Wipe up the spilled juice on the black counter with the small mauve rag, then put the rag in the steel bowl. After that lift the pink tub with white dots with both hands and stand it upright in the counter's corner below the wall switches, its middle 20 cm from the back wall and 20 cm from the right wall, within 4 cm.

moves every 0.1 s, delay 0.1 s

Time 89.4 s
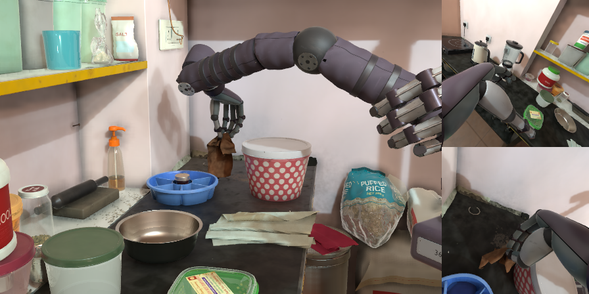C513 R504573602504600504561494579000t516527639i521540639m505538639r487542636l472545621e552509512 L553519374445554564577504563114t515524637i521391641m504391641r487390636l472389618e688468381

hold
hold
hold
hold
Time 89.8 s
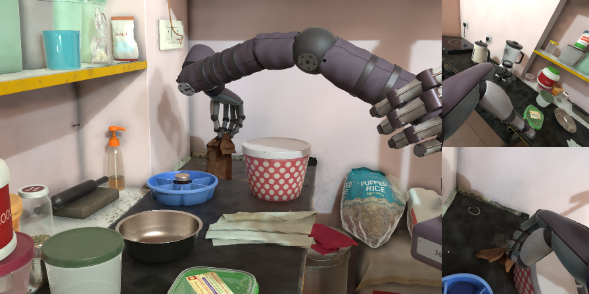C513 R504573602504600504561494579000t516527639i521540639m505538639r487542636l472545621e552509512 L553519374445554564577504563114t515524637i521391641m504391641r487390636l472389618e688468381

hold
hold
hold
hold
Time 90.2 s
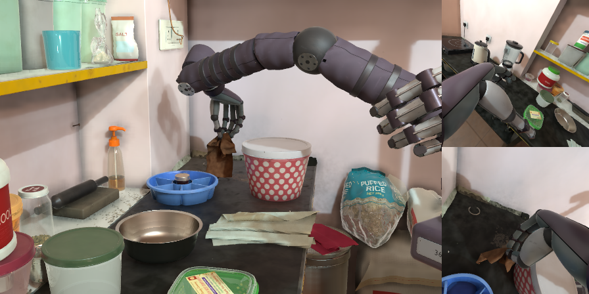C513 R504573602504600504561494579000t516527639i521540639m505538639r487542636l472545621e552509512 L553519374445554564577504563114t515524637i521391641m504391641r487390636l472389618e688468381

hold
hold
hold
hold
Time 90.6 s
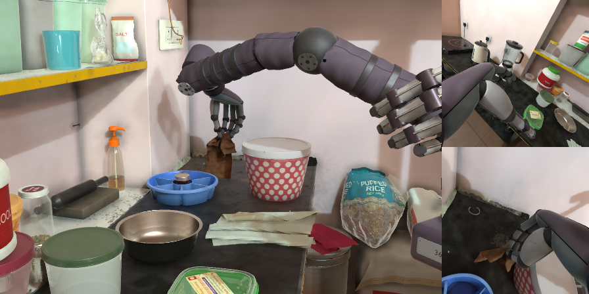C513 R504573602504600504561494579000t516527639i521540639m505538639r487542636l472545621e552509512 L553519374445554564577504563114t515524637i521391641m504391641r487390636l472389618e688468381

hold
hold
hold
hold
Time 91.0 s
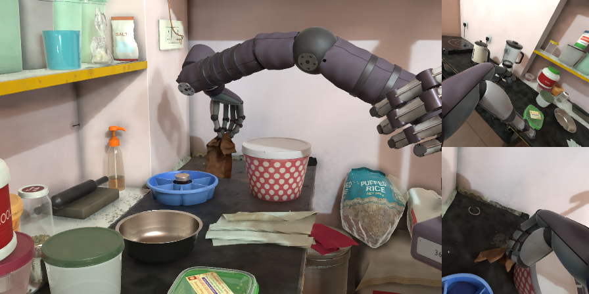C513 R504573602504600504561494579000t516527639i521540639m505538639r487542636l472545621e552509512 L553519374445554564577504563114t515524637i521391641m504391641r487390636l472389618e688468381

hold
hold
hold
hold
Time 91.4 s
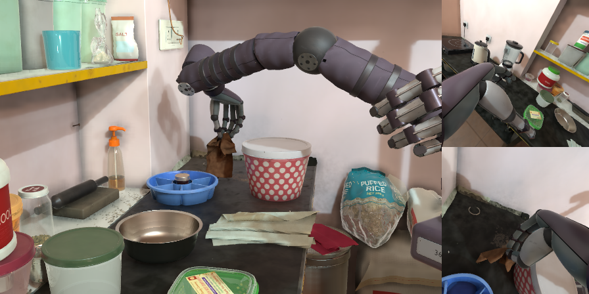C513 R504573602504600504561494579000t516527639i521540639m505538639r487542636l472545621e552509512 L553519374445554564577504563114t515524637i521391641m504391641r487390636l472389618e688468381

hold
hold
hold
hold
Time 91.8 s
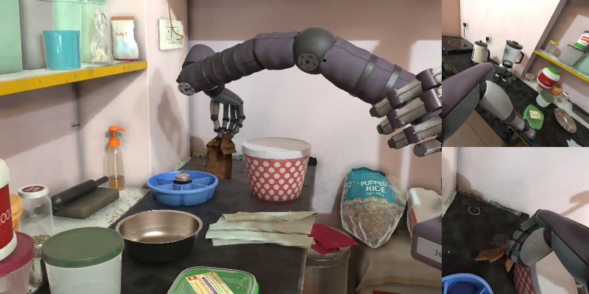C513 R504573602504600504561494579000t516527639i521540639m505538639r487542636l472545621e552509512 L553519374445554564577504563114t515524637i521391641m504391641r487390636l472389618e688468381

hold
hold
hold
hold
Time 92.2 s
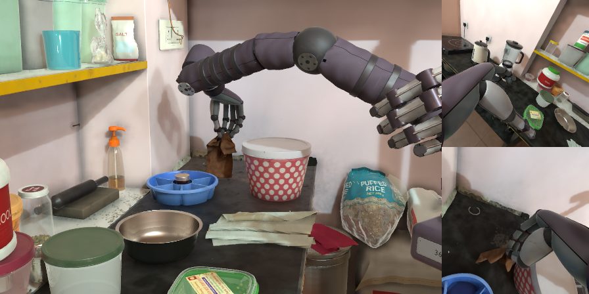C513 R504573602504600504561494579000t516527639i521540639m505538639r487542636l472545621e552509512 L553519374445554564577504563114t515524637i521391641m504391641r487390636l472389618e688468381

hold
hold
hold
hold
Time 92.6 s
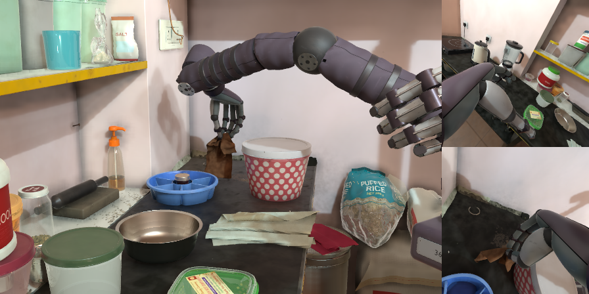C513 R504573602504600504561494579000t516527639i521540639m505538639r487542636l472545621e552509512 L553519374445554564577504563114t515524637i521391641m504391641r487390636l472389618e688468381

R509502505498500500500
R517505512495500498500
R531510522490500496500
R540514530486500495500
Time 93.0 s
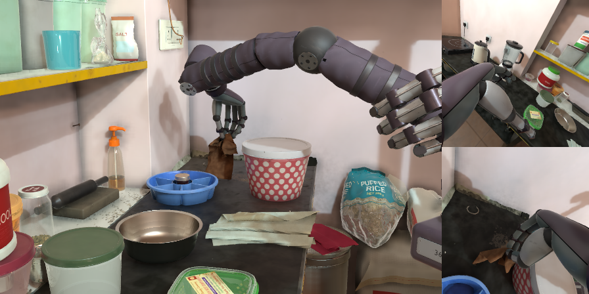C513 R508574605505600500561497579000t516527639i521540639m505538639r487542636l472545621e553509515 L553519374445554564577504563114t515524637i521391641m504391641r487390636l472389618e688468381

R547517535484500494500
R549519536483500494500
R546522531485500494500
R541525524487500495500
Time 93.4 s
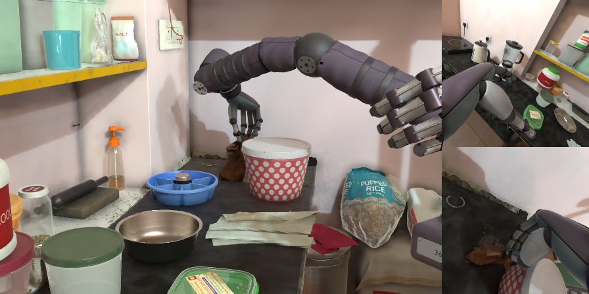C513 R522580615512598483561507579000t516527639i521540639m505538639r487542636l472545621e556513528 L553519374445554564577504563114t515524637i521391641m504391641r487390636l472389618e688468381

R532531512
R522535501495500498500
R512536491
R504534486
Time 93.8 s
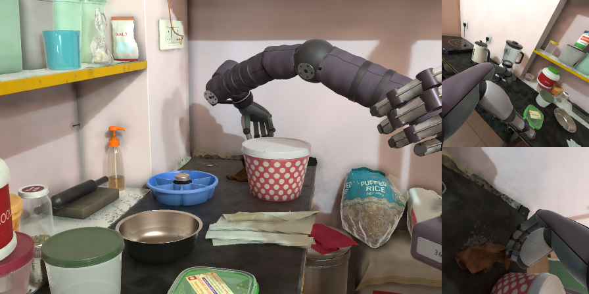C513 R531591616515596475561511578000t516527639i521540639m505538639r487542636l472545621e556516531 L553519374445554564577504563114t515524637i521391641m504391641r487390636l472389618e688468381

R497530483
R493527481
R489524480
R488521481
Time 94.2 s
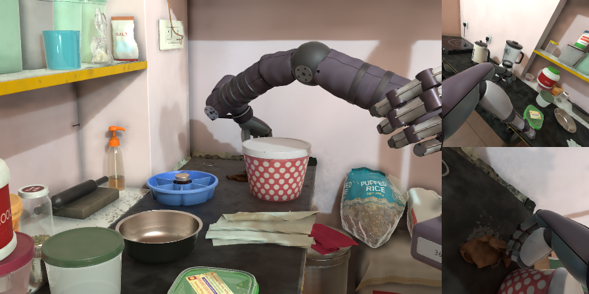C513 R529600611515596475561511578000t516527639i521540639m505538639r487542636l472545621e554518528 L553519374445554564577504563114t515524637i521391641m504391641r487390636l472389618e688468381

R486517482
R486514484
R487511486
R489507489
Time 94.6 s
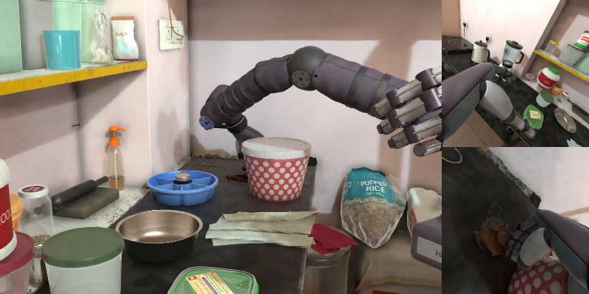C513 R524605606515596475561511578000t516527639i521540639m505538639r487542636l472545621e552520525 L553519374445554564577504563114t515524637i521391641m504391641r487390636l472389618e688468381

R493504493
hold
hold
hold
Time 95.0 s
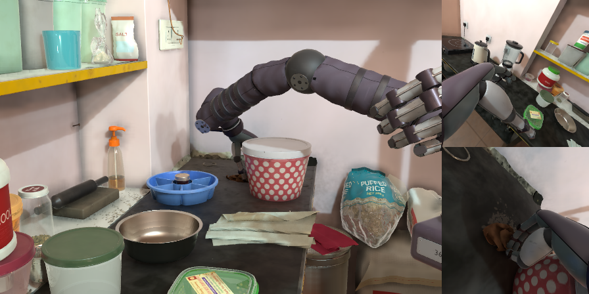C513 R522606604515596475561511578000t516527639i521540639m505538639r487542636l472545621e551521525 L553519374445554564577504563114t515524637i521391641m504391641r487390636l472389618e688468381

R500500499
R498500497
R495501496
R495501494
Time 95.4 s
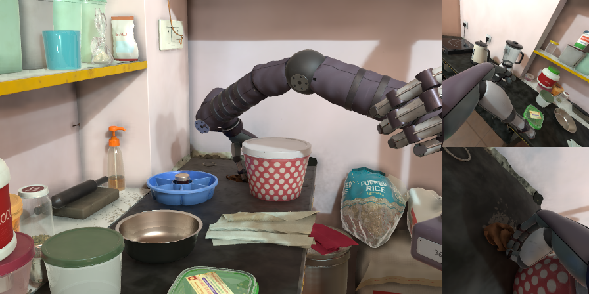C513 R522606604515596475561511578000t516527639i521540639m505538639r487542636l472545621e551521525 L553519374445554564577504563114t515524637i521391641m504391641r487390636l472389618e688468381

hold
R504500497
R512500501
R517500505
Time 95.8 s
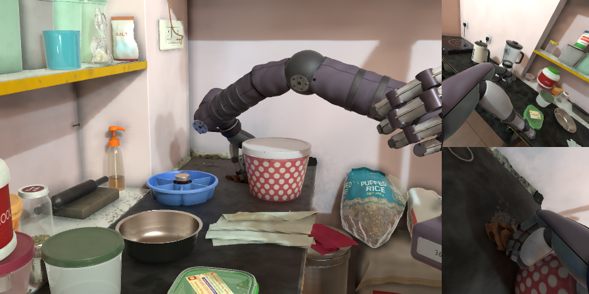C513 R521606603515596475561511578000t516527639i521539639m505538639r487542636l472545621e551521524 L553519374445554564577504563114t515524637i521391641m504391641r487390636l472389618e688468381

R520500510
R518499514
R516500516
R508500517
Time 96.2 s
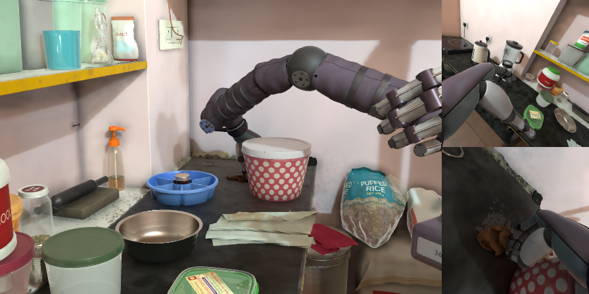C513 R526606606515596475561511578000t516527639i521539639m505538639r487542636l472545621e552519525 L553519374445554564577504563114t515524637i521391641m504391641r487390636l472389618e688468381

R501500515
R492500510
R486500505
R482500498
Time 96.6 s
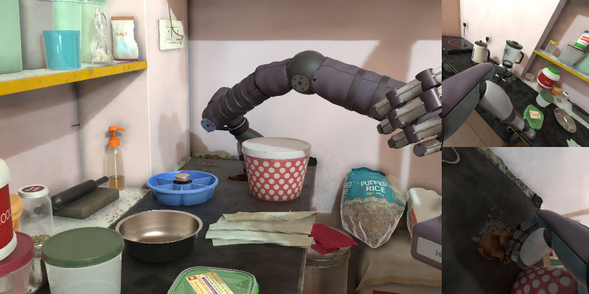C513 R525606610515596475561511578000t516527639i521540639m505538639r487542636l472545621e552523529 L553519374445554564577504563114t515524637i521391641m504391641r487390636l472389618e688468381

R481500493
R482500488
R484500485
R488500482
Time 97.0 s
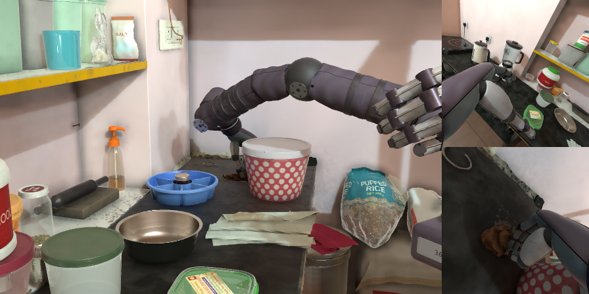C513 R520606608515596475561510578000t516527639i521540639m505538639r487542636l472545621e551526529 L553519374445554564577504563114t515524637i521391641m504391641r487390636l472389618e688468381

R493500481
R502500484
R510500488
R516500495
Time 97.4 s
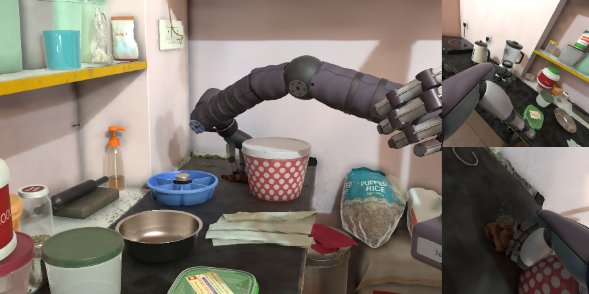C513 R519606604515596475561511578000t516527639i521539639m505538639r487542636l472545621e550523525 L553519374445554564577504563114t515524637i521391641m504391641r487390636l472389618e688468381

R520500501
R521500506
R520500510
R518500513
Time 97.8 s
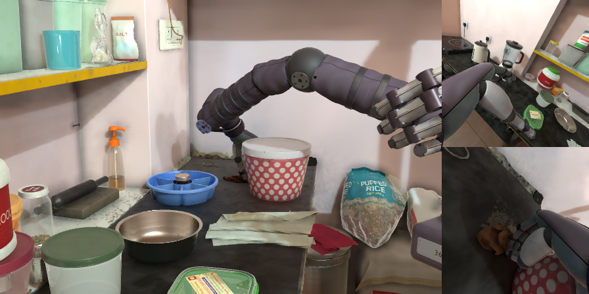C513 R524607604515596475561511578000t516527639i521539639m505538639r487542636l472545621e551520524 L553519374445554564577504563114t515524637i521391641m504391641r487390636l472389618e688468381

R514500516
R507500517
R499500515
R491500510
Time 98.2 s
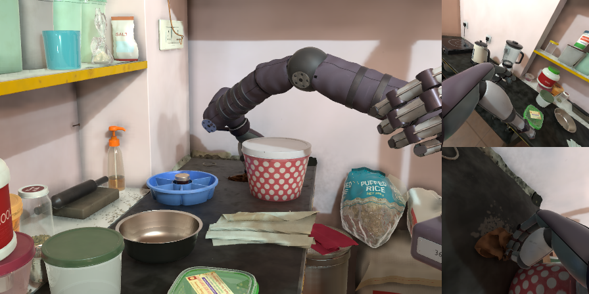C513 R527606609515596475561511578000t516527639i521539639m505538639r487542636l472545621e552521527 L553519374445554564577504563114t515524637i521391641m504391641r487390636l472389618e688468381

R485500504
R482500497
R481500492
R482500488
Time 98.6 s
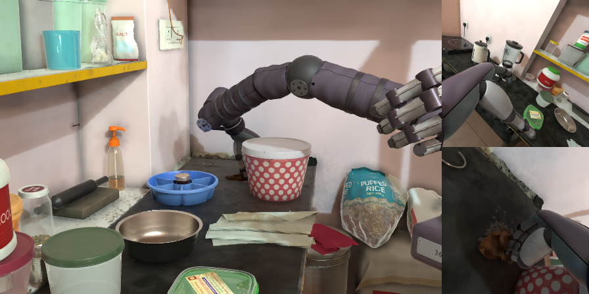C513 R522606610515596475561511578000t516527639i521540639m505538639r487542636l472545621e551525529 L553519374445554564577504563114t515524637i521391641m504391641r487390636l472389618e688468381

R484500485
R489500482
R494500481
R503500484
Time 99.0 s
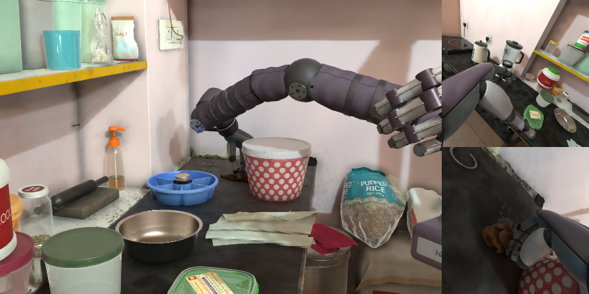C513 R518606606515596475561511578000t516527639i521540639m505538639r487542636l472545621e550525527 L553519374445554564577504563114t515524637i521391641m504391641r487390636l472389618e688468381

R511500489
R517500496
R521500502
R521500507
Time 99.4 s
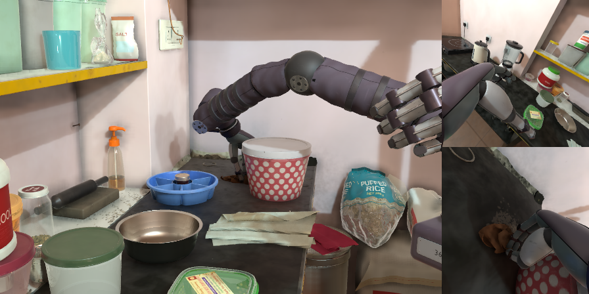C513 R521606603515596475561511578000t516527639i521539639m505538639r487542636l472545621e551521524 L553519374445554564577504563114t515524637i521391641m504391641r487390636l472389618e688468381

R520500511
R517500514
R514500516
R506500516
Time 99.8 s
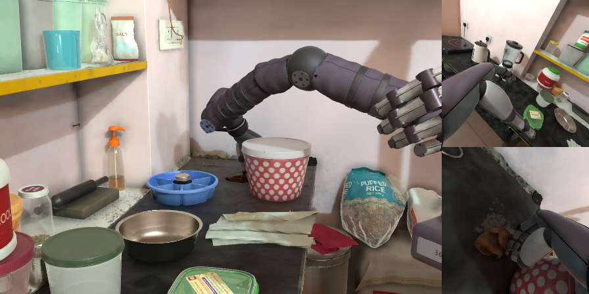C513 R527607607515596475561511578000t516527639i521539639m505538639r487542636l472545621e552520526 L553519374445554564577504563114t515524637i521391641m504391641r487390636l472389618e688468381

R498500513
R491500506
R486500498
R483500492
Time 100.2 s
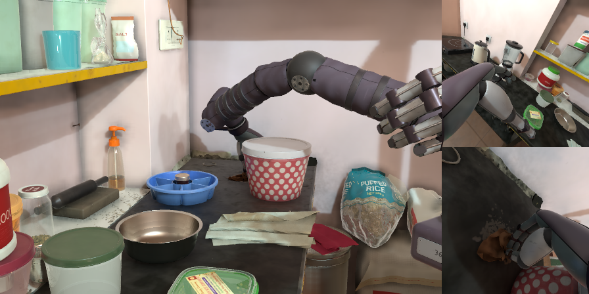C513 R525606610515596475561511578000t516527639i521540639m505538639r487542636l472545621e552523528 L553519374445554564577504563114t515524637i521391641m504391641r487390636l472389618e688468381

R482500489
R481500487
R481500487
R484500488
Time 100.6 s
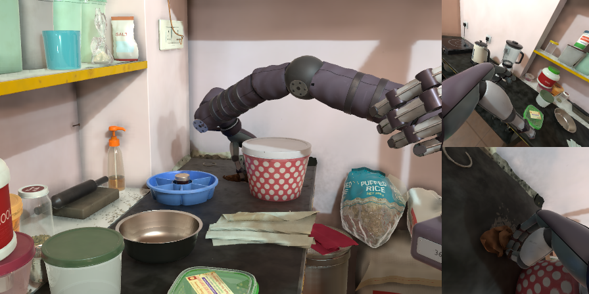C513 R519606607515596475561511578000t516527639i521540639m505538639r487542636l472545621e551525528 L553519374445554564577504563114t515524637i521391641m504391641r487390636l472389618e688468381

R487500490
R492500493
hold
hold
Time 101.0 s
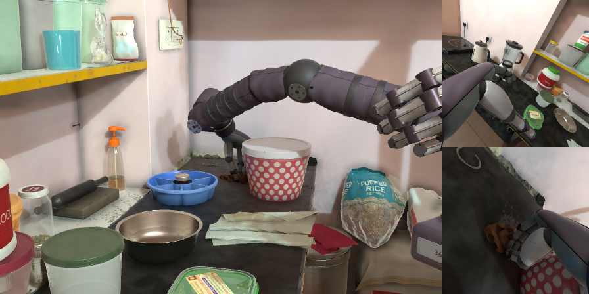C513 R516606605515596475561511578000t516527639i521540639m505538639r487542636l472545621e550527527 L553519374445554564577504563114t515524637i521391641m504391641r487390636l472389618e688468381

hold
hold
R501496499
R500493499
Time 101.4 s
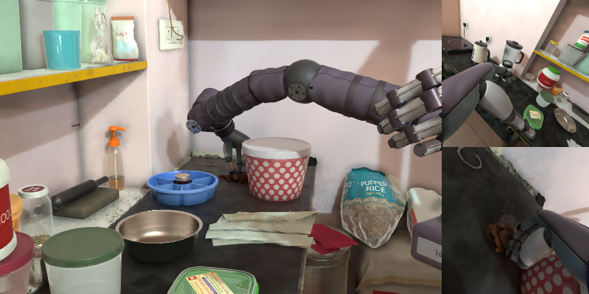C513 R516606605515596475561511578000t516527639i521540639m505538639r487542636l472545621e550527527 L553519374445554564577504563114t515524637i521391641m504391641r487390636l472389618e688468381

R499483499
R498472498
R495458497
R492447495
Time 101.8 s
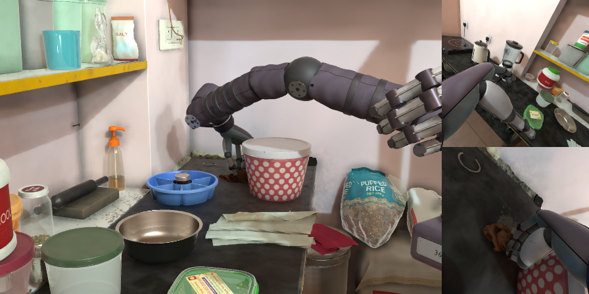C513 R515600604515596475561511578000t516527639i521540639m505538639r487542636l472545621e551524527 L553519374445554564577504563114t515524637i521391641m504391641r487390636l472389618e688468381

R490441491501498501500
R489439486502497502500
R488443476504493505500
R488449466506490508500
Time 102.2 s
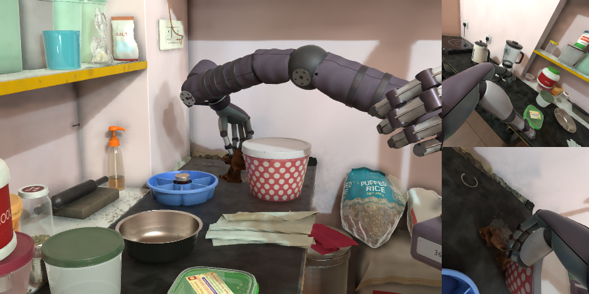C513 R511582601514596477559510580000t516527639i521540639m505538639r487542636l472545621e553516523 L553519374445554564577504563114t515524637i521391641m504391641r487390636l472389618e688468381

R488456456509486512500
R489461450510484514500
R490465447511483515500
R490467446511483515500
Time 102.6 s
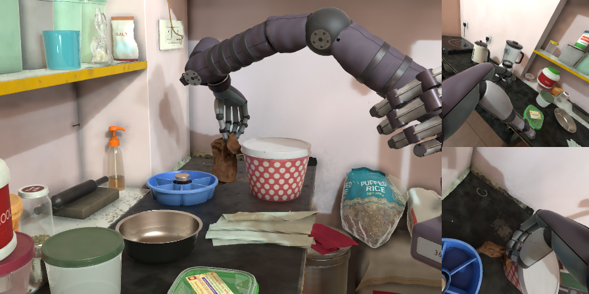C513 R506569587503599489544508590000t516527639i521540639m505538639r487542636l472545621e562494507 L553519374445554564577504563114t515524637i521391641m504391641r487390636l472389618e688468381

R488472443510483515500
R486476439510484514500
R484483434509485513500
R481489430509486512500
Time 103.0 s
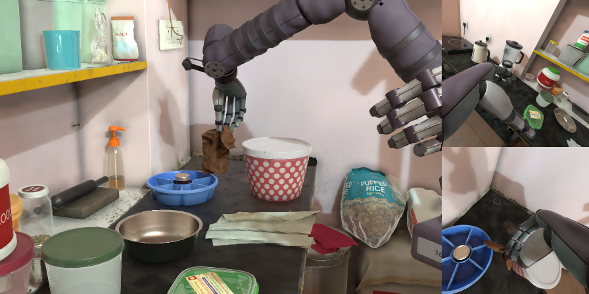C513 R501561570489599500527503596000t516527639i521540639m505538639r487542636l472545621e576480493 L553519374445554564577504563114t515524637i521391641m504391641r487390636l472389618e688468381

R480494427508487511500
R479496425508487510500
R478497424508487510500
R478497424507488510500
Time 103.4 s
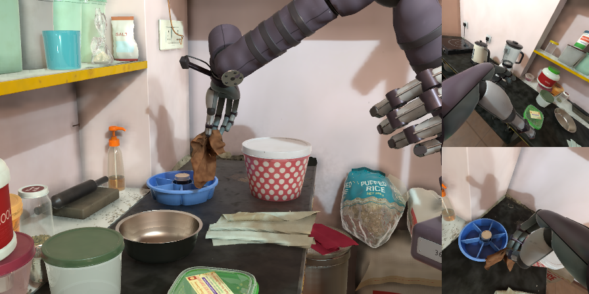C513 R493560547478597506513496599000t516527639i521540639m505538639r487542636l472545621e582477477 L553519374445554564577504563114t515524637i521391641m504391641r487390636l472389618e688468381

R478497425507488511500
R479497425507488511500
R479498425507488511500e516515445
R479498426508488511500e516519446
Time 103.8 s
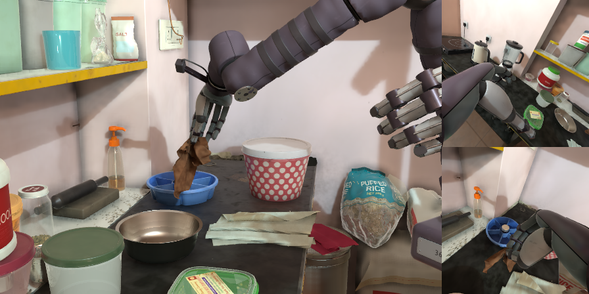C513 R485559524465593510501489599000t516527639i521540639m505538639r487542636l472545621e587480459 L553519374445554564577504563114t515524637i521391641m504391641r487390636l472389618e688468381

R478499426508488510500
R478499426508487510500
R478499426507487510500
R479500427507487511500
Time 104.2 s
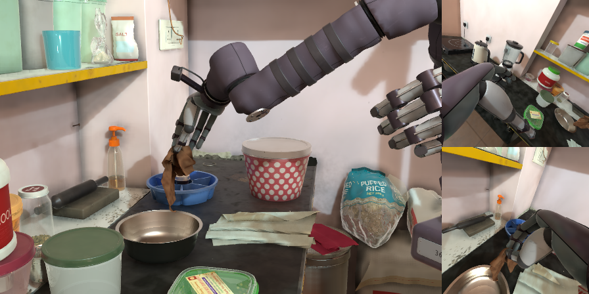C513 R477559501454588513489480597000t516527639i521540639m505538639r487542636l472545621e591487443 L553519374445554564577504563114t515524637i521391641m504391641r487390636l472389618e688468380

R481505434506489510500
R483514443506491509500
R488528460504493506500
R493541475e495539471
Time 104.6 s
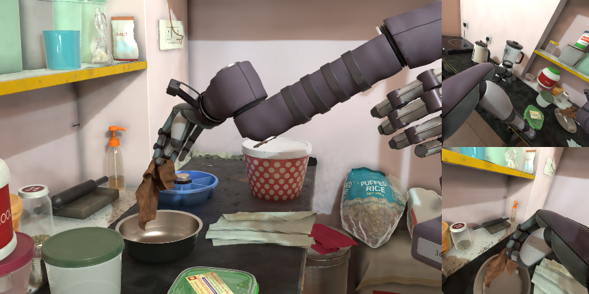C513 R470562482445582513481472594000t516527639i521540639m505538639r487542636l472545621e594499430 L553519373445554564577504563114t515524637i521391641m504391641r487390636l472389618e688468380

R497550490e491539476
R500553497e490539479
R501552500e490540481
R502550501e490539484
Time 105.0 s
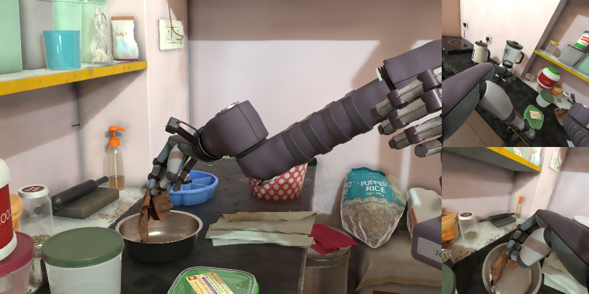C513 R469577479443581513480471593000t516527639i521540639m505538639r487542636l472545621e591511423 L553519373445554564577504563114t515524637i521391641m504391641r487390636l472389618e688468381

R502547502e492537486
R502544501e493535488
R502535502e494529491
R502526501e496522493
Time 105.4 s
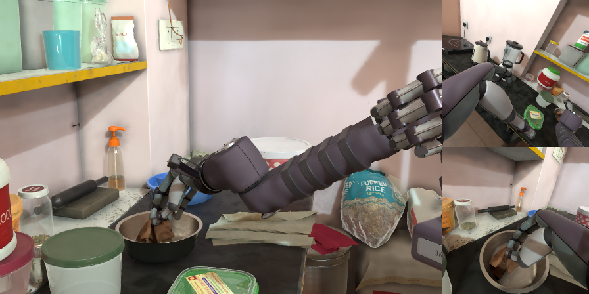C513 R470592479443581513480471593000t516527639i521540639m505538639r487542636l472545621e589522418 L553520374445554564577504563114t515524637i521391641m504391641r487390636l472389618e688468380

R501515501e498513496
R501507501e499507498
Re499502500
hold
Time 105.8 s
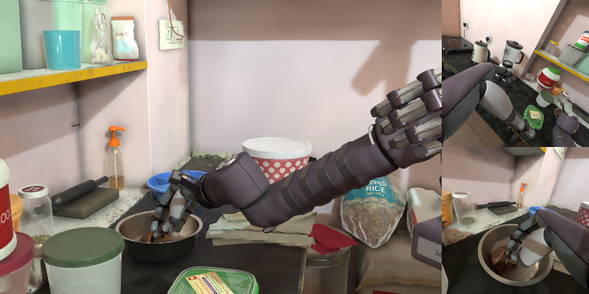C513 R470596480443581513480471593000t516527639i521540639m505538639r487542636l472545621e588525417 L553520374445554564577504563114t515524637i521391641m504391641r487390636l472389618e688468380

hold
hold
hold
hold
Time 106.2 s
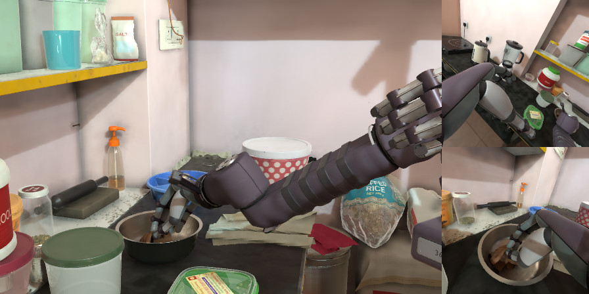C513 R470596480443581513480471594000t516527639i521540639m505538639r487542636l472545621e588525418 L553519374445554564577504563114t515524637i521391641m504391641r487390636l472389618e688468380

R500500501
hold
hold
R500499501
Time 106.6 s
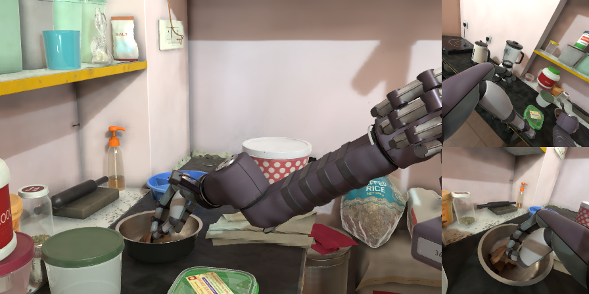C513 R470596480443581513480471593000t516527639i521540639m505538639r487542636l472545621e588525418 L553519374445554564577504563114t515524637i521391641m504391641r487390636l472389618e688468380

hold
hold
Lt506497501i500497499m500499500
Lt534476504i501485495m500489500r500496500
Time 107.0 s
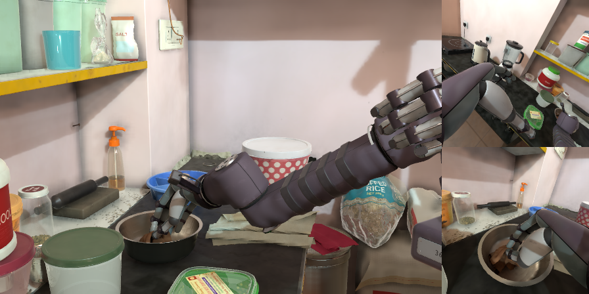C513 R469596480443581513480471593000t516527639i521540639m505538639r487542636l472545621e588525418 L553519374445554564577504563114t516524638i521390640m504391641r487390636l472389618e688468380

Lt564439492i504466484m500470496r499486497l498494497
Lt564405468i505463479m500456489r497472492l494490493
Lt525391448i504472481m500460484r495461482l490482486
Lt484414452i502486489m500475485l489481483
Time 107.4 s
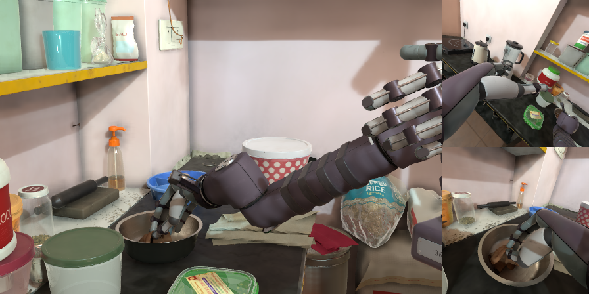C513 R469596480443581513480471593000t516527639i521540639m505538639r487542636l472545621e588525418 L553519374445554564577504563067t591431611i526351620m504346631r485361628l467381613e688468380

Lt472451471i501490490m500487489r498482487l492484485
Lt483484491m500491491r499492493l496492492
Lt492496499m500493494r499494494l499496495
Rt502529491i498489494m499500499r499506502l500505502 Lt496499501r499496496l500500499
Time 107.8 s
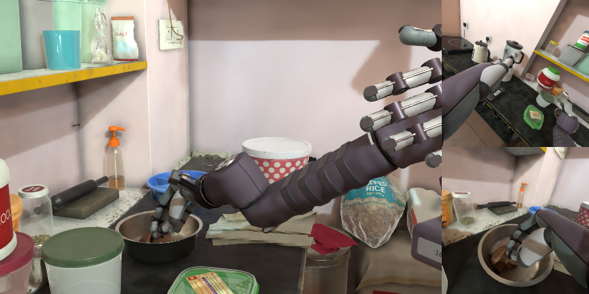C513 R469596480443581513480471593000t516527639i521540639m505538639r487542636l472545621e588525418 L553519373445554564577504563032t564383583i527341610m504330617r482341614l459366600e688468380

Rt500499503i501520505m498528506r497526506l498526507 Ll500499498
Rt499461503i502553505m498556505r497555503l498551503 Lt499499499l500497497
Rt499446499i499560502m500565500r498556498l498555495
Rt500453495i499547497r502535496l501537491
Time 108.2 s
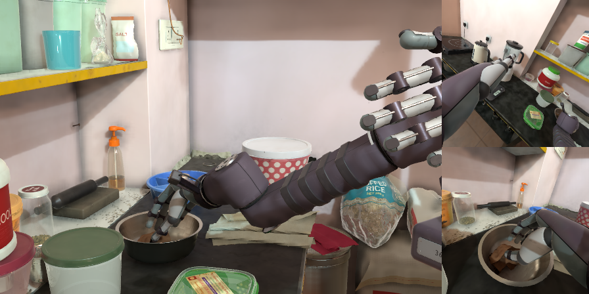C513 R469596480443581513480471593076t515497643i524586645m503589644r484592641l470593626e588525418 L553519374445554564577504563032t561382583i527341610m504329617r481339611l459363596e688468380

Rt500478494i497524495r504515496l502517493
Rr503508498l502506497
hold
hold
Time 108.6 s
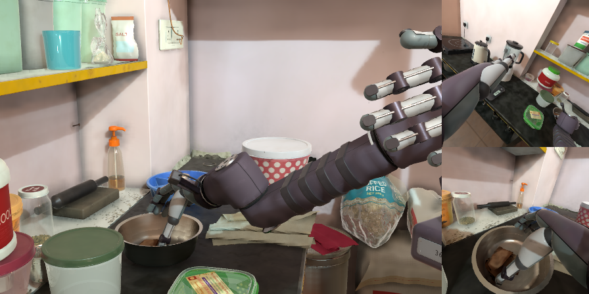C513 R469596480443581513480471593114t515476637i521609641m504609640r488609636l472611618e588525418 L553519374445554564577504563032t561382583i527341610m504329617r481339611l459363596e688468380

hold
R500498501
R500495501
R500489501
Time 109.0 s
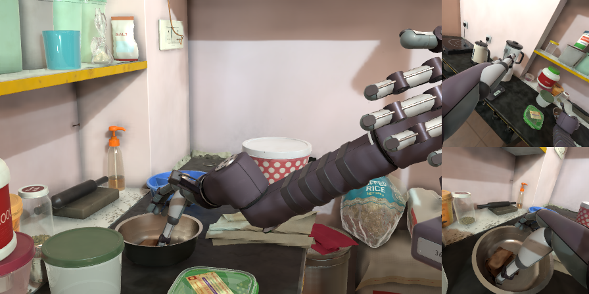C513 R469595480443581513480471593114t515476637i521609640m504609640r488609636l472611618e588525418 L553519374445554564577504563032t561382583i527341610m504329617r481339611l459363596e688468380

R501480501r500502499
R501469501r500501500 L502500504
R501457501r500499500 L502501510501501500500
R503451504500499501500r500499500e510461513 L503505520502503500500
